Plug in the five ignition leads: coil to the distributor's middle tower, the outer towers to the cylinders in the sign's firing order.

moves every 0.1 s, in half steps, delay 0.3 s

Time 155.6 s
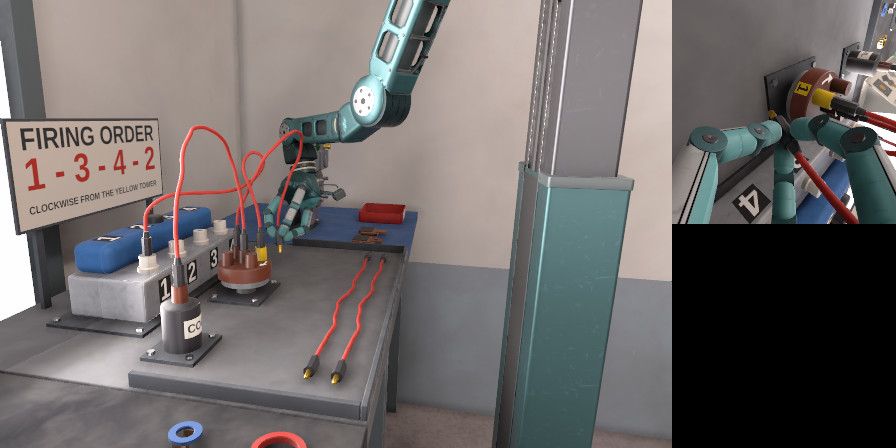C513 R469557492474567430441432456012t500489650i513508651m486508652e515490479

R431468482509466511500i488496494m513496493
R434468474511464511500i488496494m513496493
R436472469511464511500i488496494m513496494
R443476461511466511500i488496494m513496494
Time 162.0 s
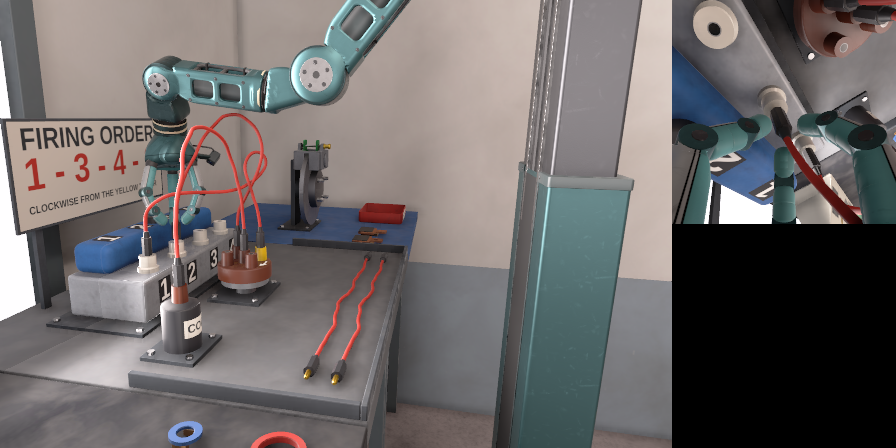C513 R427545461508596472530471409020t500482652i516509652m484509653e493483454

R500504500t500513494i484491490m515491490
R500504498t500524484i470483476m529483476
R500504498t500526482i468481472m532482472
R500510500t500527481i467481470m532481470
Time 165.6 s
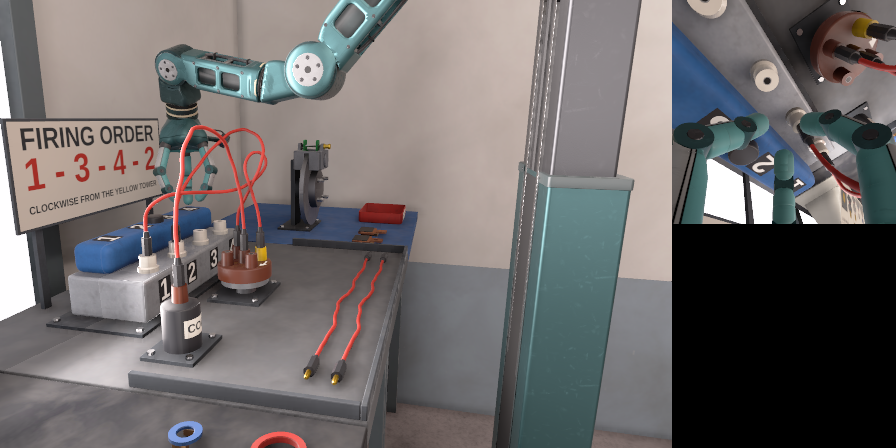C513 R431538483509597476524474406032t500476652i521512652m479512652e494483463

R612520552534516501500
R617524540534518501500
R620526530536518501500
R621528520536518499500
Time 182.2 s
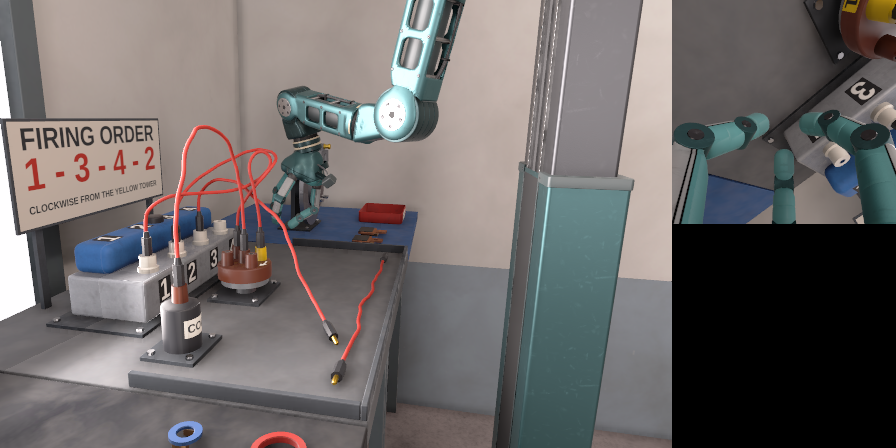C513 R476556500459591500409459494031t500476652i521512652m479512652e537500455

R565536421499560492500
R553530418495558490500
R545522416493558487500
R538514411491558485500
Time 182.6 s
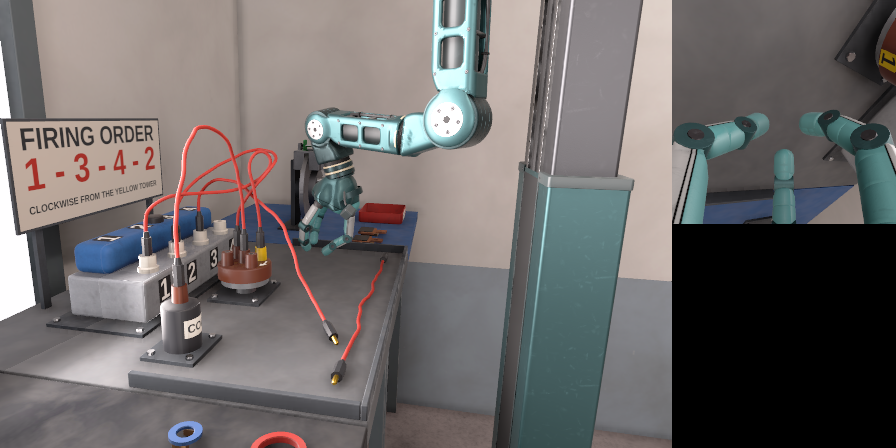C513 R494566485468593519413463532031t500476652i521512652m479512652e554499443

R532506404489556483500
R521494393486554481500
R510484384481554484500
R494476385475552490500
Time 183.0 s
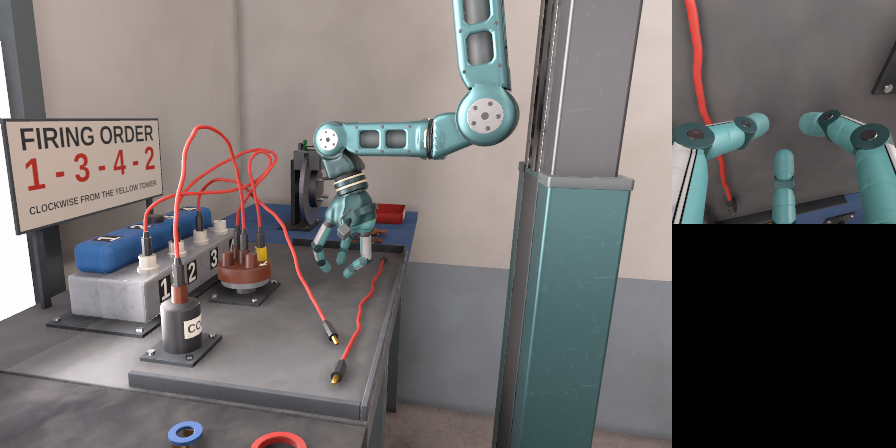C513 R504570467487596525431473567031t500476652i521512652m479512652e561498444

R483474392468550497500
R467476415462546503500
R459482440456544502500
R454488470450536500500
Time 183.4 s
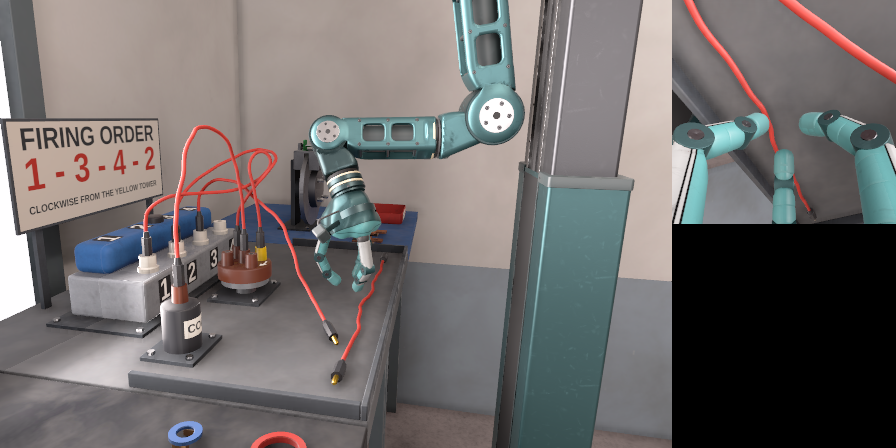C513 R506567443504599513459490591031t500476652i521512652m479512652e562498449

R456492492448526496500
R463494507450514496500
R473494512456506496500
R485500509468500497500
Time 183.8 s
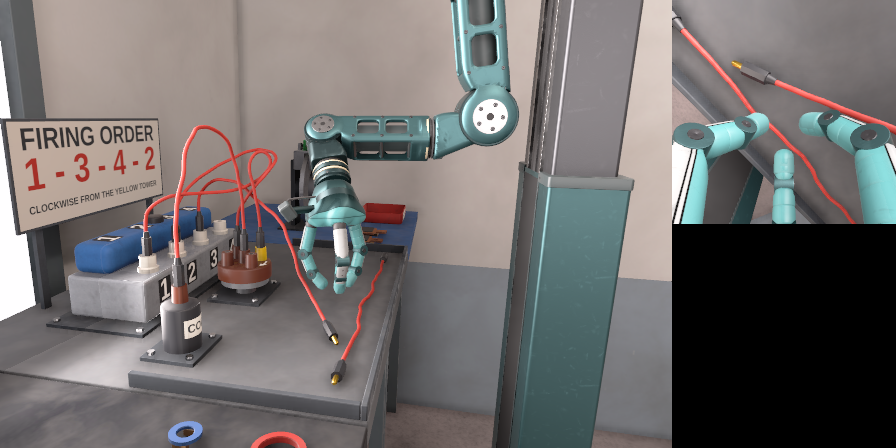C513 R499563431504598480486521597031t500476652i521512652m479512652e556499446

R494504503480498498500
hold
R500502498498500500500
hold
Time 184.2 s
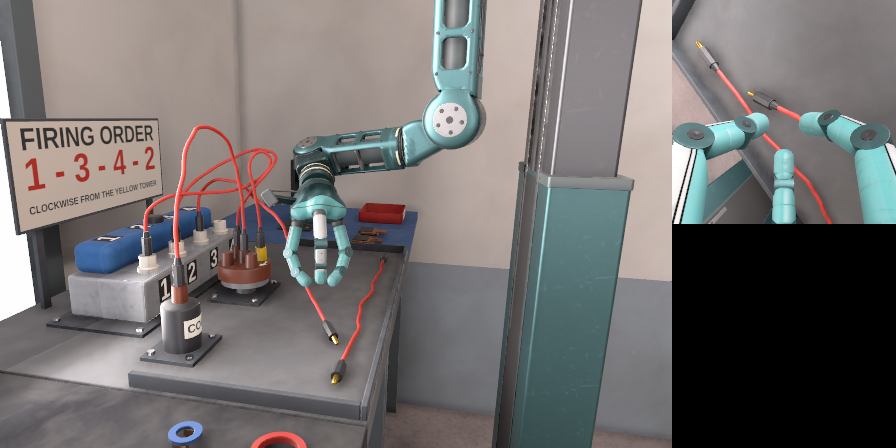C513 R494562432506588453491547588031t500476652i521512652m479512652e546500448

hold
R507514485496494500500
R513528467492488499500
R516534457492486499500
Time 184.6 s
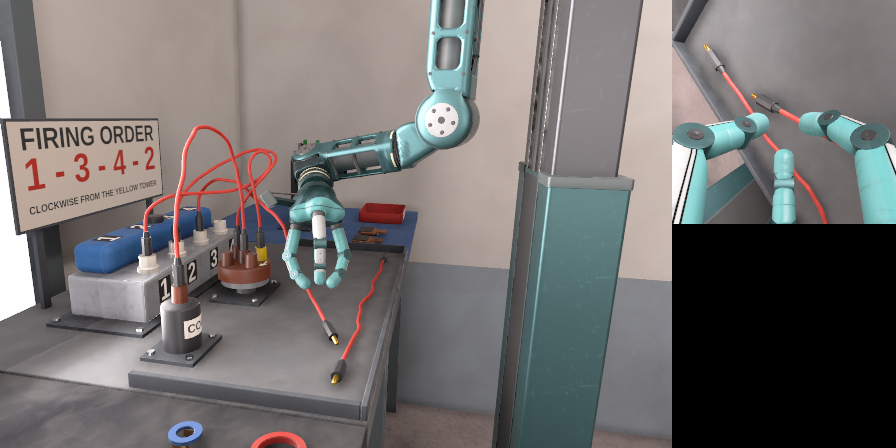C513 R494563431506587451491549586031t500476652i521512652m479512652e545500449

R516532457492486499500
R511528463492486497500
R509522471492488497500
R504518480494492499500
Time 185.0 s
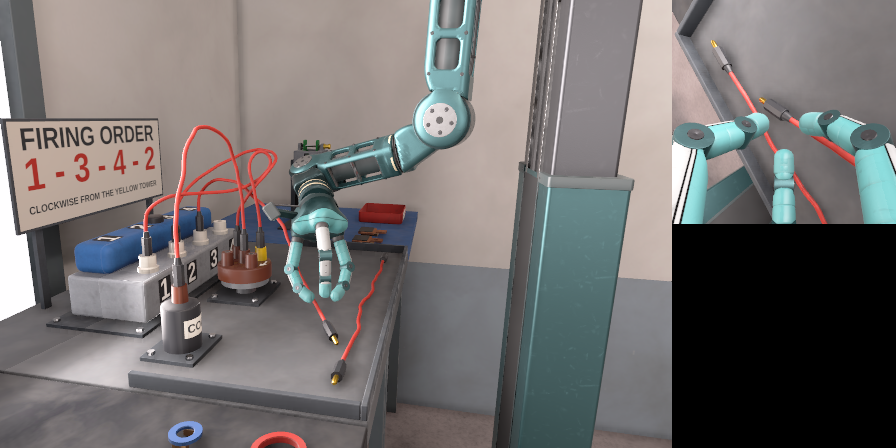C513 R497568425511584447485554583031t500476652i521512652m479512652e543500450

R503518490496494500500
R500516496498496500500
R500514498t500503500i498499500m502499500
R500510500t500505500i496498500m507496500
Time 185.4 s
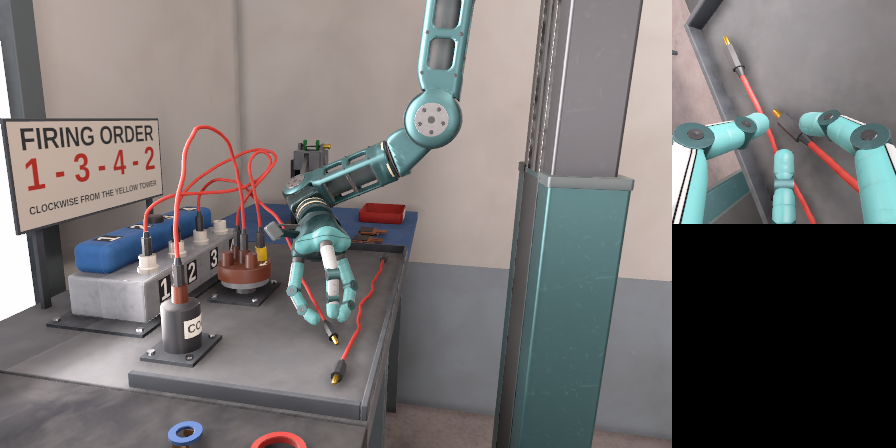C513 R498573419516582444479558579031t500476652i521512652m479512652e538500451

R500506502t500505500i496498500m508495500
R500504502t500505500i496497500m504498500
R500504500t500505500i496497500m503498500
Ri495497500
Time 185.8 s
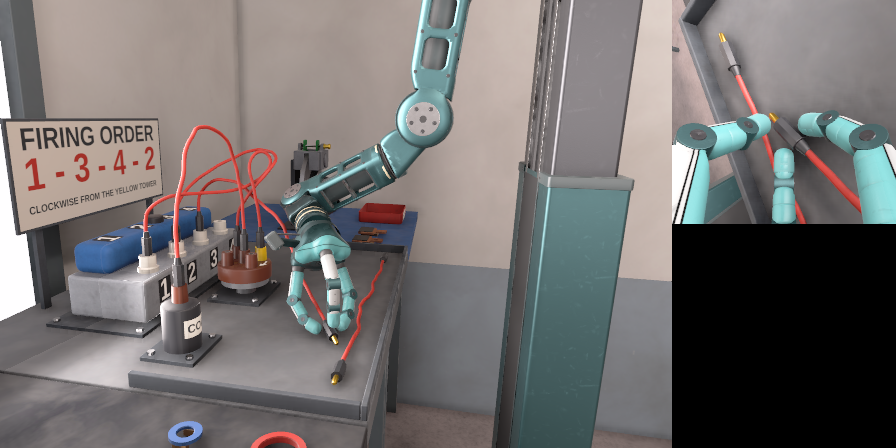C513 R498575419517581444478558578024t500480652i518511652m483510652e536500451

R500502500t500502499i497498498m504498498
R500502500t500504497i493496495m508495495
R500502500t500500501i497498499m502499499
R500502500t500499501
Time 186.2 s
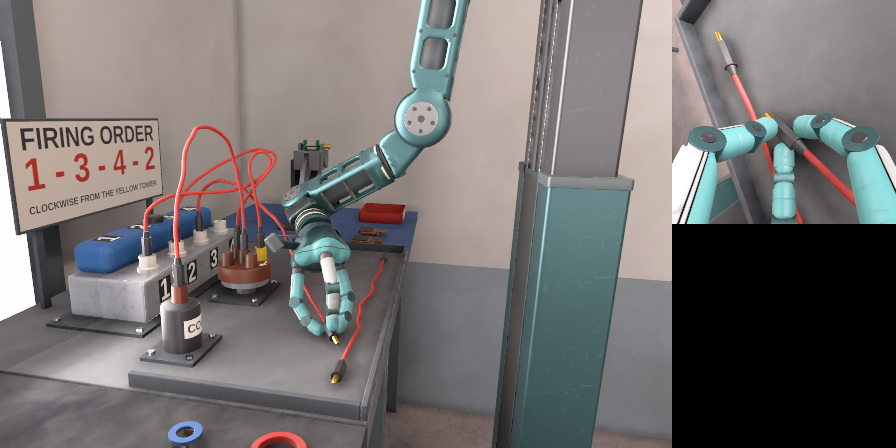C513 R498576419517581444478558578016t500485652i515509653m485508653e536500451

R500500500t500499500i497498499m503498499
R500494500t500504497i492495495m508495496
R500484498t500508496i488493493m513493493
R500470498500502500500
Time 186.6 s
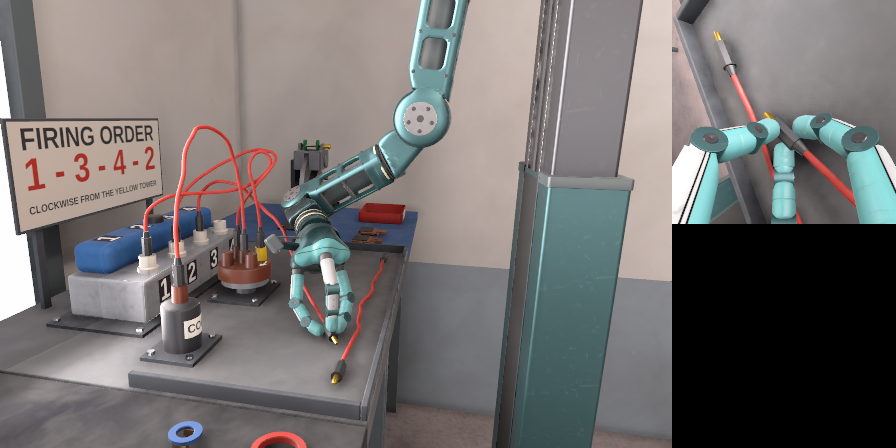C513 R498577419517581444478558578015t500486652i515509653m486508652e535500452

R500464500502504500500t500504498
R502474500t500502499i488493493
hold
hold
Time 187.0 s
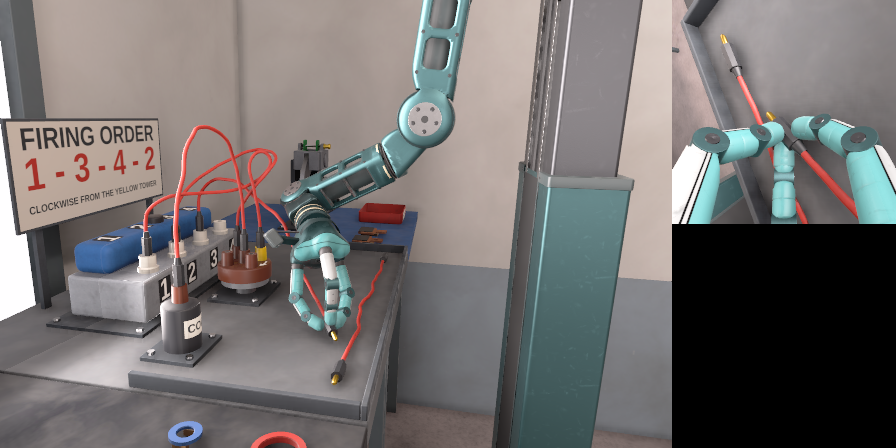C513 R498572419516581444479558579010t500491649i514508652m487508652e540500450

hold
hold
hold
R498474504506500502500t500501499m513494493
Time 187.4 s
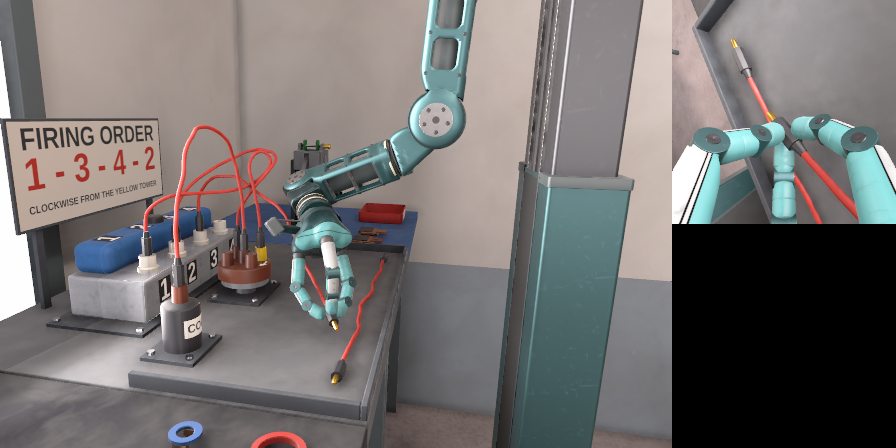C513 R498570418516582445479558579010t500491649i514508652m487508652e541500450

R494452505511500507500i488494493m513494493
R489444509521500510500m513494493
R485448515529500512500i488494494m512494494
R478454518533500513500i488494494m512494493
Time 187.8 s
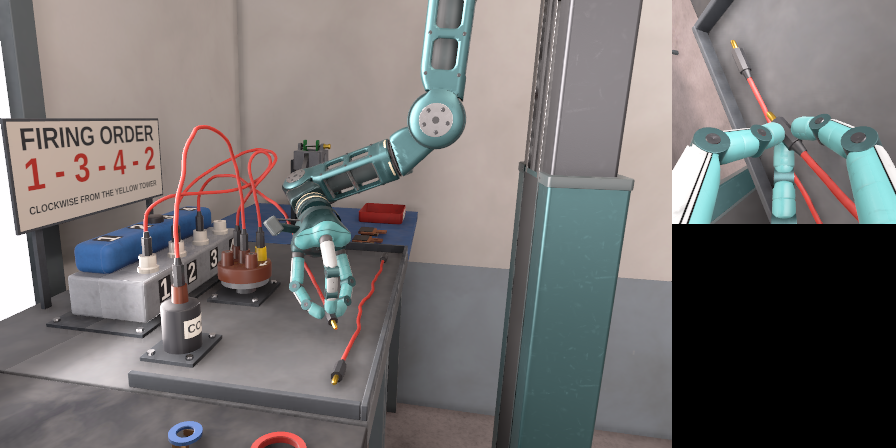C513 R498567419514584447479555581010t500491649i514508652m487508652e545500449

R474460522535498513500i488494494m513494493
R472464526535498513500i488494494m513494493
R472468528535498513500i488494494m512495494
R471472530533496513500t500501500i488495494m512495494
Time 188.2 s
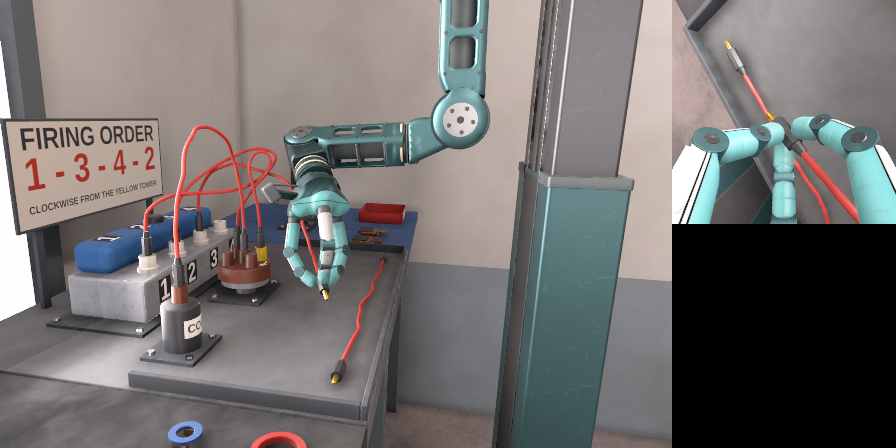C513 R494556423507594466474535590010t500491649i514508652m487508652e550500449

R469474532533496513500i487495494m513495493
R467476535535496515500i487495494m513495493
R467478537535496515500i487495493m513495493
R467482539535496513500i487495493m513495493
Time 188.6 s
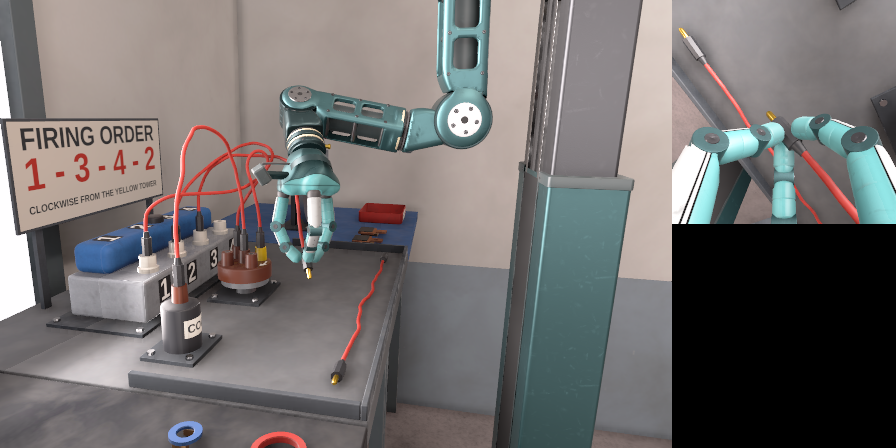C513 R488550430498600491470508595011t500491649i514508652m487508652e549500449

R467484539535496513500i487495493m513495493
R467486539535496513500i488495494m513495493
R467488539535498513500i488495494m513495493
R465492535535498513500i488495494m513495493
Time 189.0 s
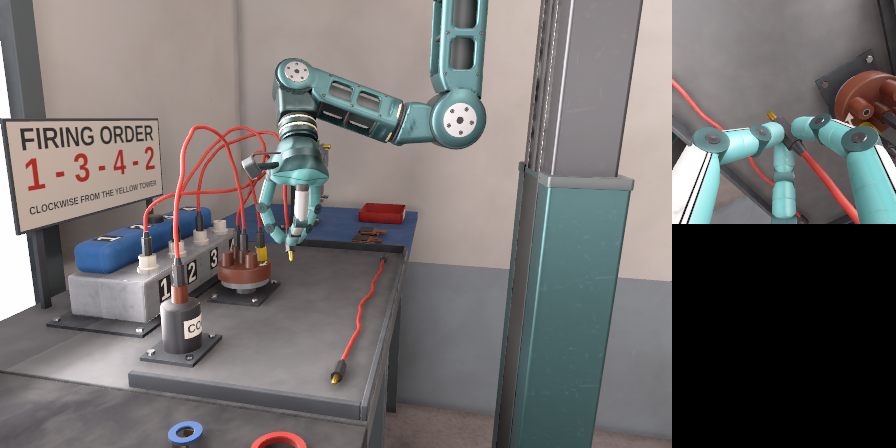C513 R480546438487598516468481593010t500491649i514508652m487508652e546500450

R461494533535496513500i487495494m513495493
R457500533535496511500i487495494m513495493
R457506531533496511500i487495494m513495494
R466514523523496508500i487495493m513496493
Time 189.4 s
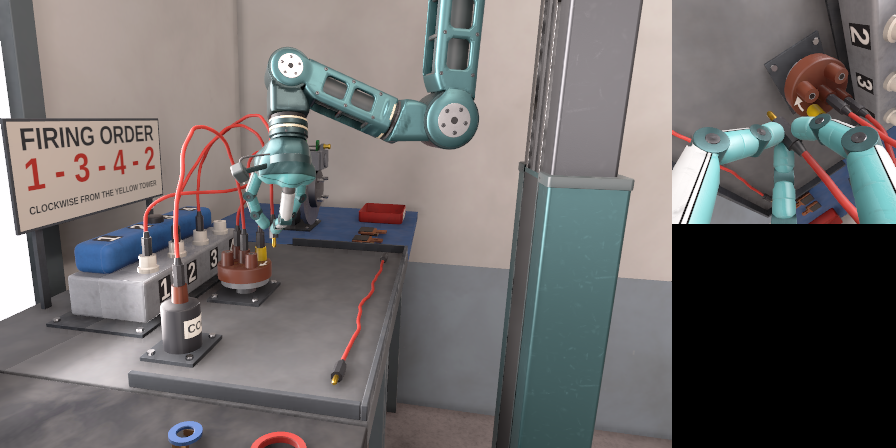C513 R472543447478589539469455584010t500491649i514508652m487508652e543500449

R479518514514498505500i487495493m513496493
R491514509i487495493m513496493
R498506504502500500500i487496494m513496493
Ri487496494m513496493
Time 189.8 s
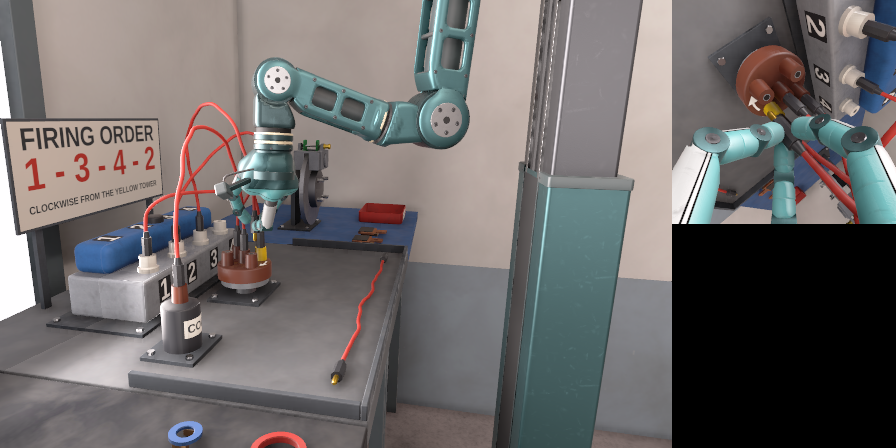C513 R464545453471578556471437572011t500491649i514508652m487508652e539500449

Ri487496494m513496493
Ri487496494m513496494
Ri487496494m513496494
Ri487496494m513496494
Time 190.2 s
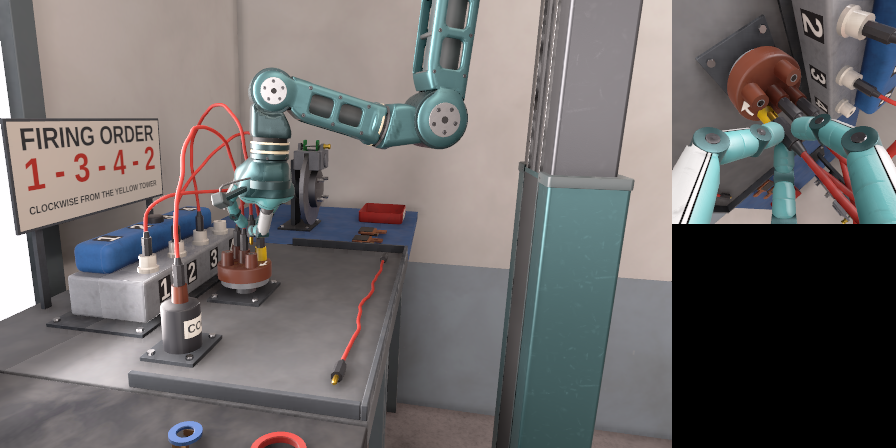C513 R463546454471577557471436571011t500491649i514508652m487508652e539500448

R500502500i487496493m514496493
R500512500i487496494m514496493
R500518502i487496494m514496493
R500518502i487496494m514496493
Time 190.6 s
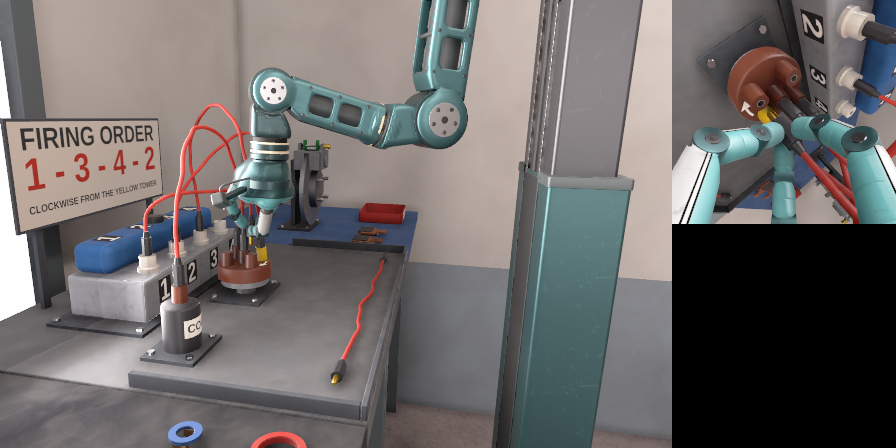C513 R463546454471577557471436571011t500491649i514508652m487508652e539500448

R500516500i487496494m514496493
R500512500i487496494m514496493
R500510500i487496494m514496493
R500508500i487496494m514496493
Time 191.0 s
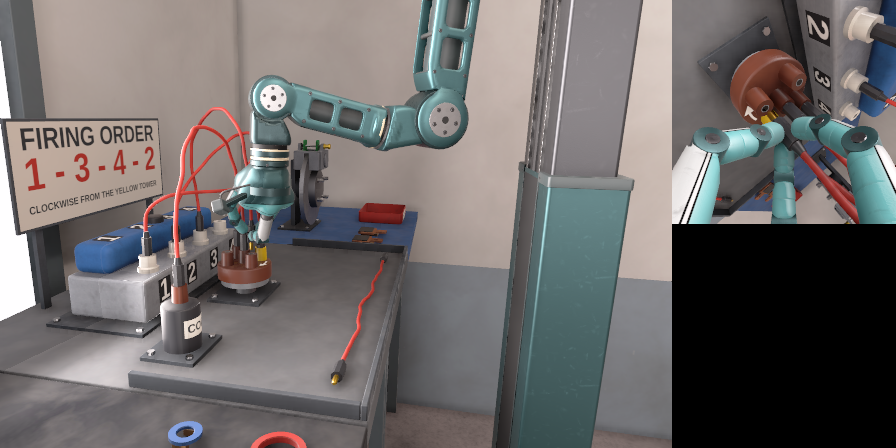C513 R463550454471577557471436571011t500491649i514508652m487508652e539500449

R500504500496500498500i487496494m514496493
R500502500487500493500i487496494m514496494
R498500502479500490500i487496494m514496493
R498498504475500488500i487496494m514496493
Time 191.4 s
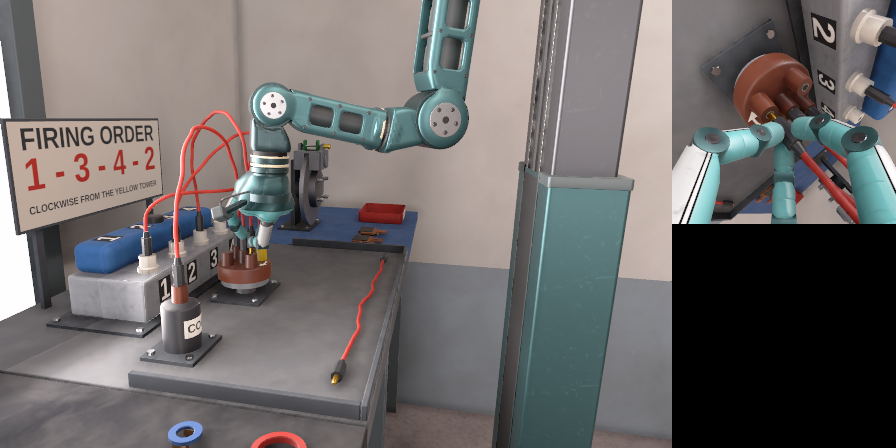C513 R463551454471577557471436571010t500491649i514508652m487508652e539500449

R500498504475500486500i487496494m514496494
R500498502475500486500i487496494m514497494
R498498500479500488500t500502499
hold
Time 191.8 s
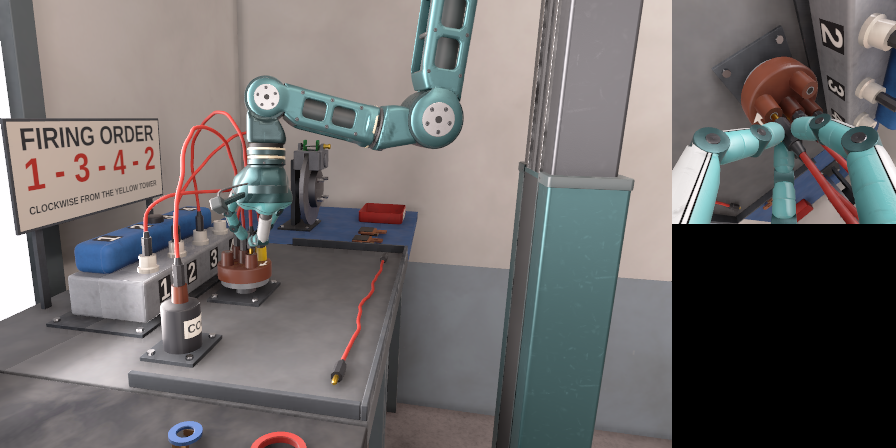C513 R463551454476586545467449580010t500491649i514508652m487508652e536500449

hold
hold
Ri488493494m513493493
Rt500506497i481490489m519489488
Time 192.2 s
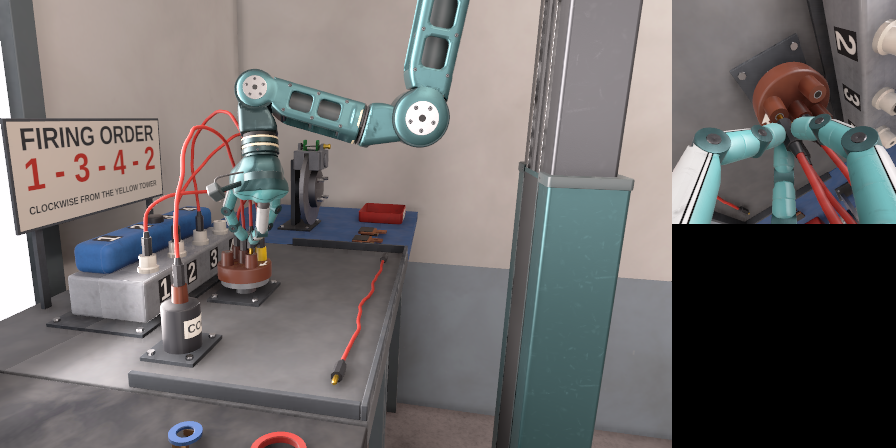C513 R463551454482592535464461585009t500493649i514508651m487508652e533499449

R500502502t500508495i479488486m522488485
R500506502t500507496i478488486m522488485
R500510500t500505497i478488486m522488485
R500514500i478488486
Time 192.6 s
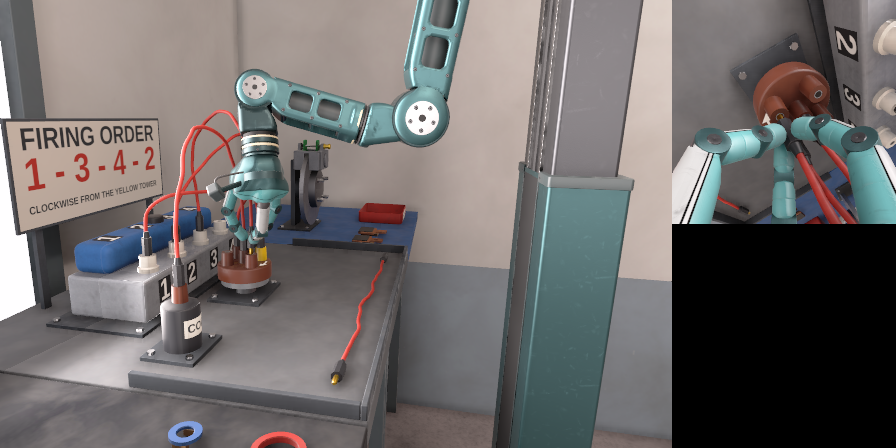C513 R463551454482592535464461585008t500494648i514508651m487507652e533499449

R500518500i478488486m522488486
R500516500i478488486m522489486
Ri478489486m522489486
Ri478489486m522489486
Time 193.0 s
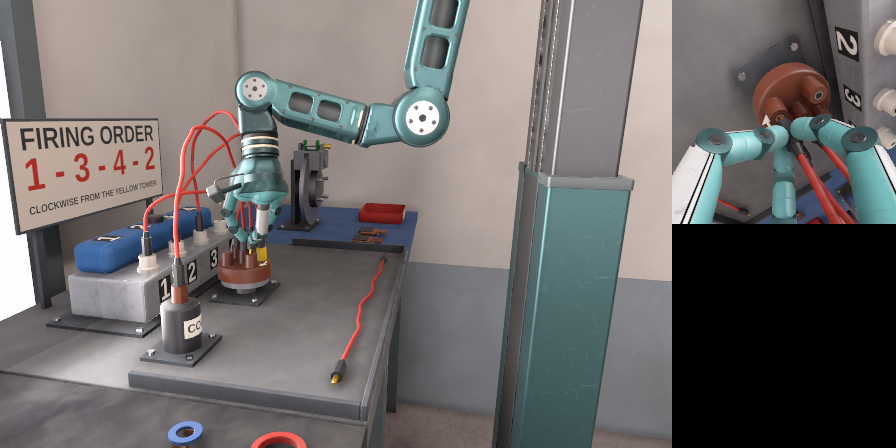C513 R463552454482592535464461585007t500495647i514508651m488507651e533499449

Rt500504498i478489486m522489486
Rt500505497i476488485m524488484
R500506500t500515490i465481471m535481470
R500502500t500521485i461479464m539479463
R500500500t500509494i479489487m521489487
R498498500t500498500i500500501m499500500
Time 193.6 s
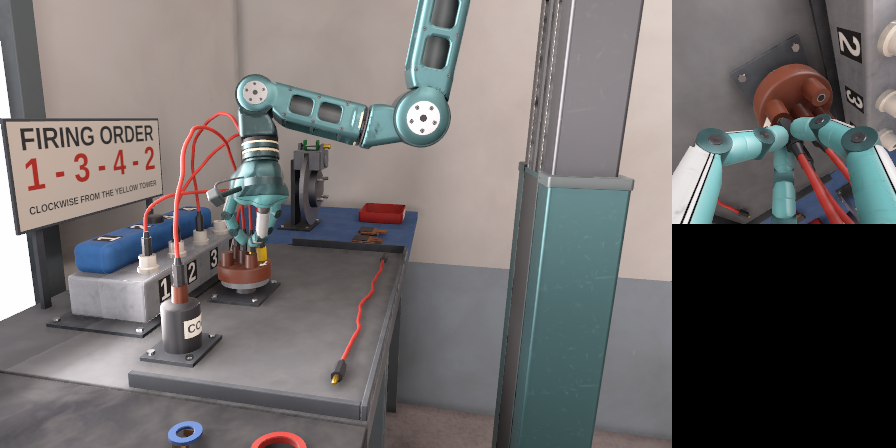C513 R463553454482592535464460584006t500495647i513508651m488507651e533499449

R500496500i501501500m499501500
R500496500t500497501i501501500m499501500
R498488506502494498500t500497500i501501499m499501499
R495474512508486497500t500493504i501501501m499501501
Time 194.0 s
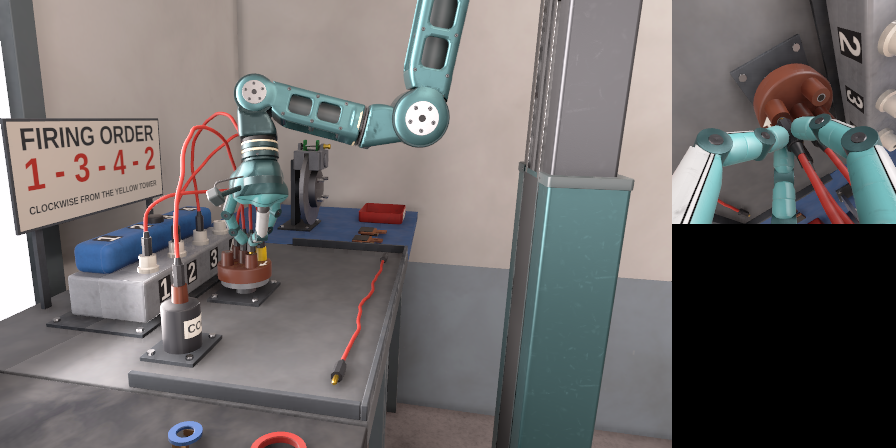C513 R463553454482592535464461585010t500494647i515509652m486508652e533499449

R495476512508486497500t500493504i498499499m502499499
Rt500511495i478487487m522487487
R500500502t500510495i483490490m517490490
R500504502t500505498i494496497m507496497
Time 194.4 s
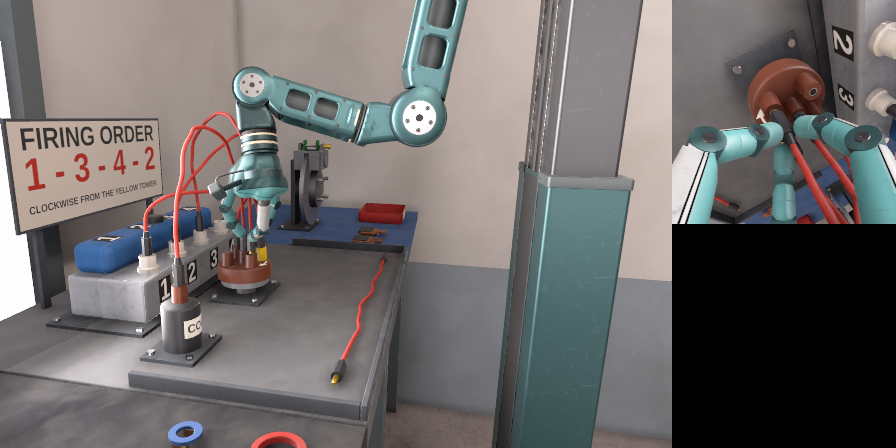C513 R463549456481591537457458580017t500487651i516509652m485509652e531499449

Ri493496497m507496497
Rt500503499i492495496m508495496
R498508502t500505498i491495494m510494494
Rt500506498i489494494m511494494
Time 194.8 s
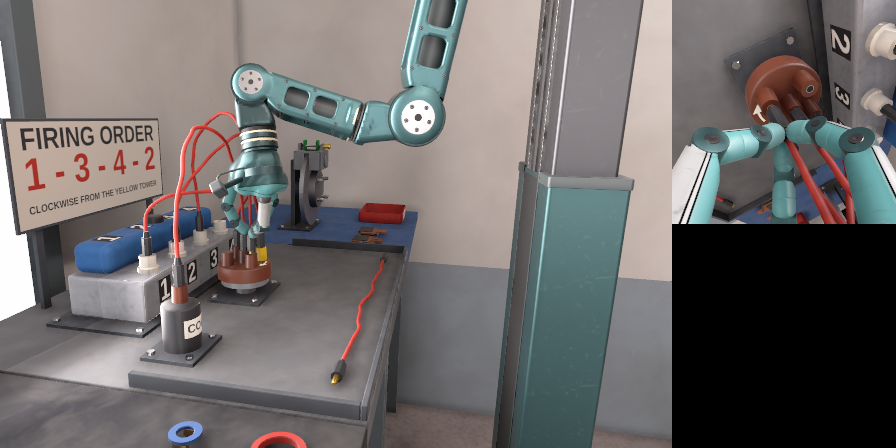C513 R463549456481591537457458580005t500492649i510506650m490506650e531499449

R500514500t500506497i488493493m512493493
R500522500t500507497i487493493m513493492
R502528500t500508497i486492492m514492492
R502532502t500508497i485491491m515492491
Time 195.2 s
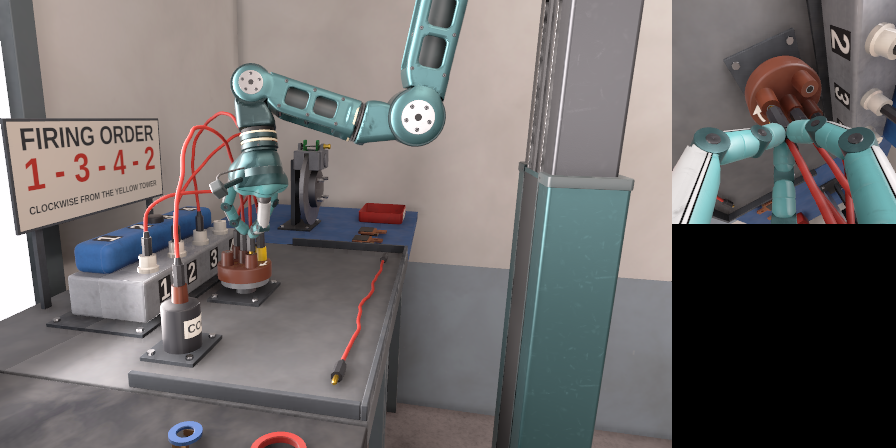C513 R463549455481591537457458580004t500492648i510506650m491505650e531499449

R500534502t500507497i484491490m516491490
R500538504t500507497i482490489m518490489
R498538506t500507496i481489487m519489487
R497536508i480488487m520488486
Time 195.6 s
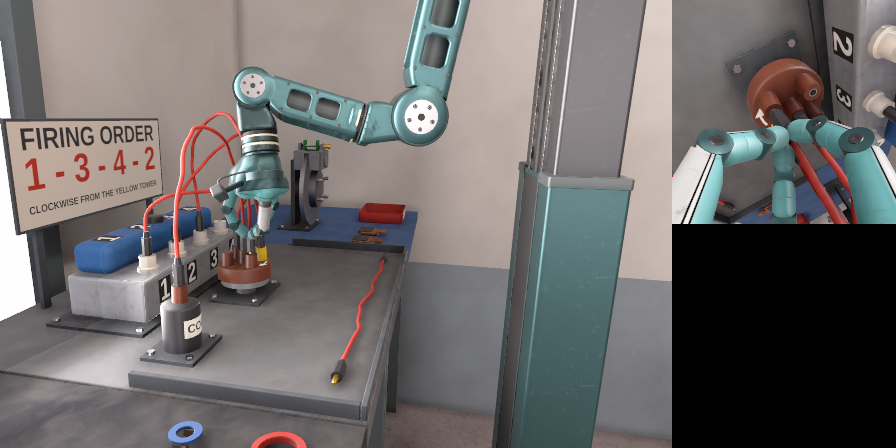C513 R463550455480590538457457580003t500496647i511506650m490506650e531499449

Rt500508496i479488486m521488485
Rt500509496i478487485m522487485
Rt500509495i477487484m523487484
Rt500510494i476486483m524486483
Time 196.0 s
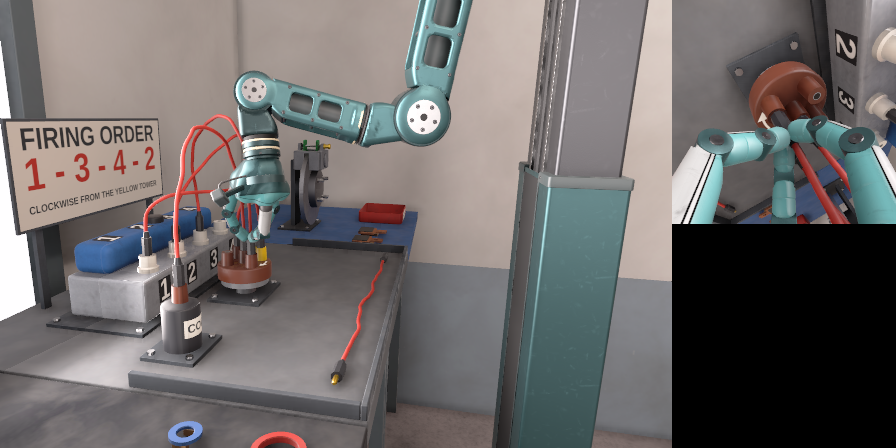C513 R463551454479590538458457580003t500497646i511506650m489506650e532499449

Rt500511494m525486482
R498528506i475485481m526485481
R500510502i476486483m524486483
R500500500t500505498i482490489m518490489
R498496502498500498500t500501500i487493493m513492492
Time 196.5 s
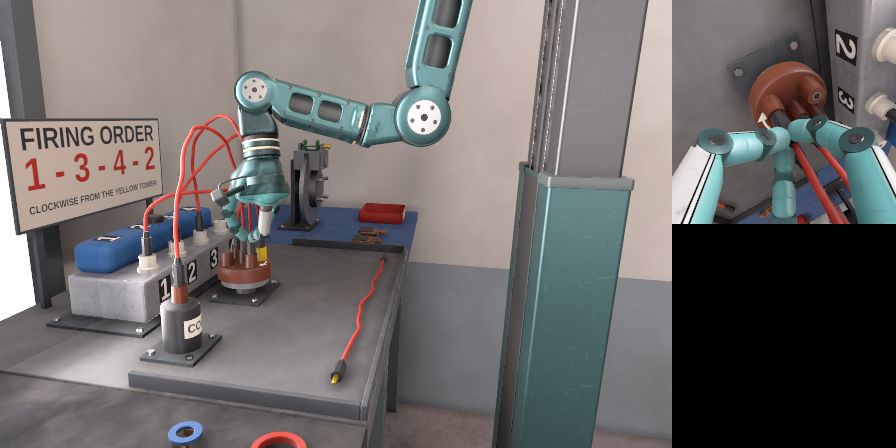C513 R463551454480590538458456580002t500497646i511506650m489506650e532499449

R498496502t500501500i489493493m512493493
Rt500493502i496498497m504498497
Rt500484505i506503501m494503501
Rt500481505i510506502m490506502
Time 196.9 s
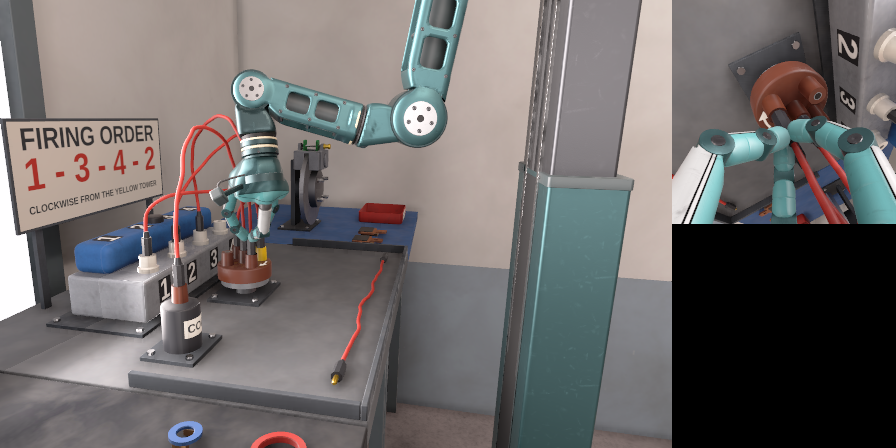C513 R463551454482591538457458580002t500496647i511506651m490506651e532499449

R500498500i510506502m489506502
Rm493504501
Ri502501500m498501500
hold
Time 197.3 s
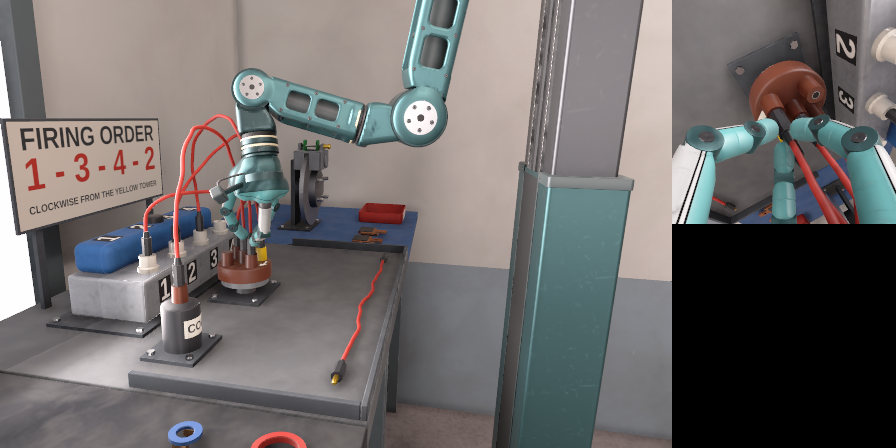C513 R463550454481591538457458580023t500480652i517510652m483510652e532499449

R502500498
R502496494502500502500
R507484483508500505500
R517468467515500507500
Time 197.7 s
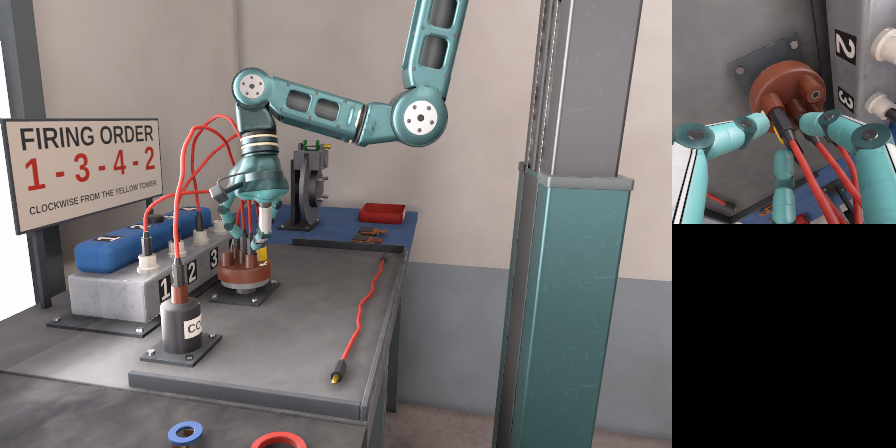C513 R463550454481591538457458580031t500476652i521512652m479512652e532499449

R524466458515494509500t500499500m499500500
R521482462511484511500
R518504475507472509500
R517520491507460507500
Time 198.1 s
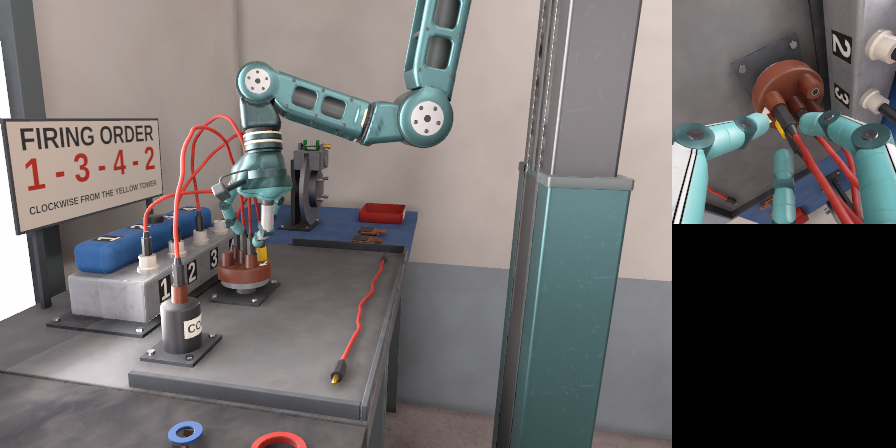C513 R465546450477587544458451576031t500476652i521512652m479512652e536500448

R519530508512452503500
R524532522516448499500
R531530533517446493500
R537526539519446490500
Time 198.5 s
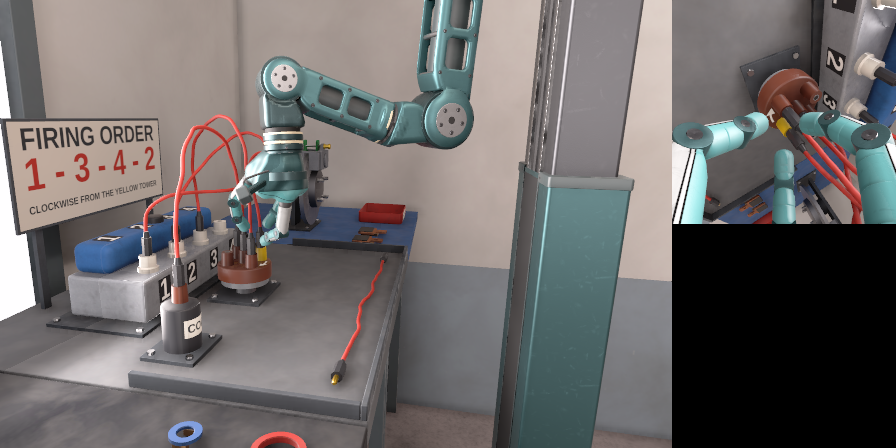C513 R469547445462582542446443562032t500476652i521512652m479512652e545500450

R540522544519448484500
R542518550520448480500
R543516556518450475500
R545514560518452471500
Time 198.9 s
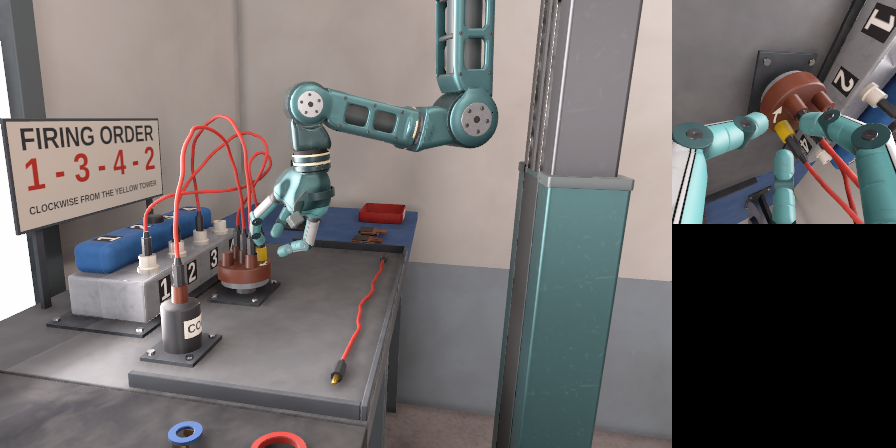C513 R476553452451580535424441528032t500476652i521512652m479512652e556499452

R549510564519454467500
R548508568517456465500
R550508570517458461500
R550508574517460459500
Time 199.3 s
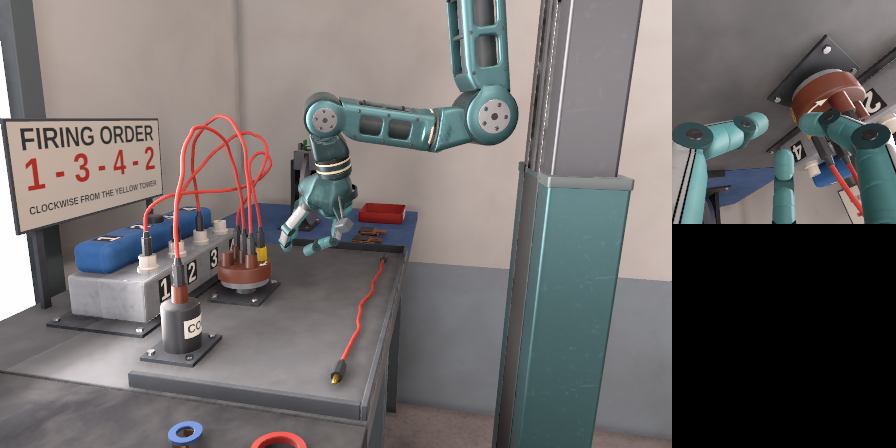C513 R485556464455584529411455491032t500476652i521512652m479512652e562498450

R550508574519462459500
R548508570519462459500
R549508564520464458500
R549506560518466455500
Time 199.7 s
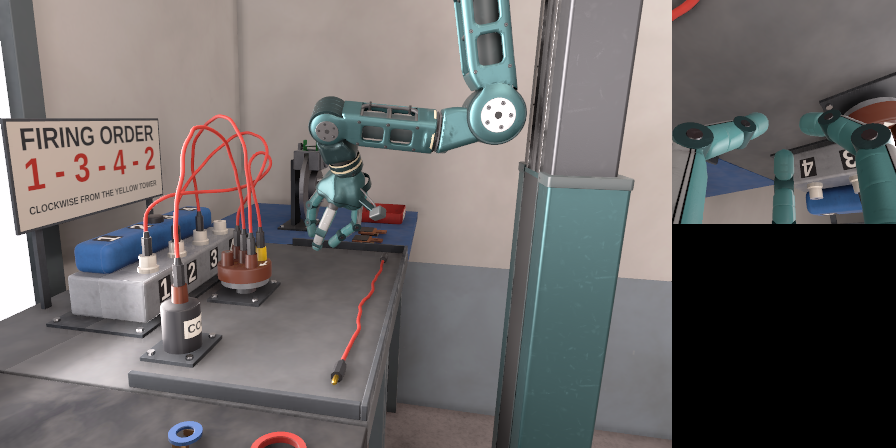C513 R496558480471592527410483460032t500476652i521512652m479512652e562498446

R548506554518466455500
R546506546520466456500
R545508538520468454500
R543508534520470454500
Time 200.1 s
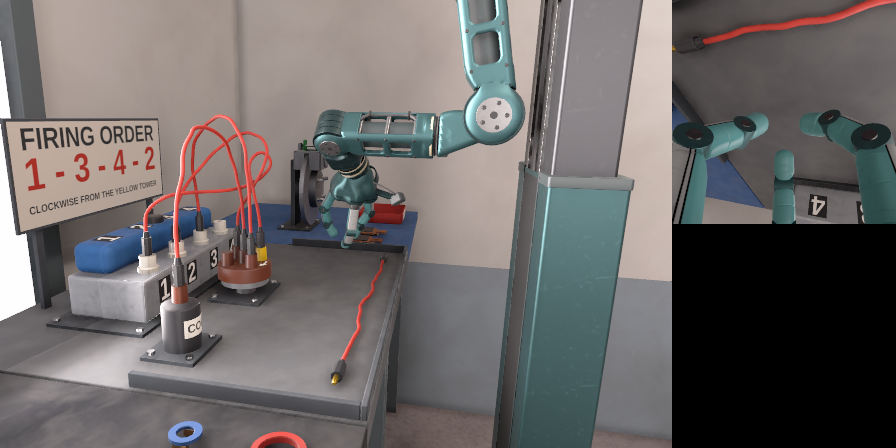C513 R508559493492594534424516437032t500476652i521512652m479512652e561498444

R540508529520472456500
R538512523519476461500
R531516519516482471500
R521522516512488481500
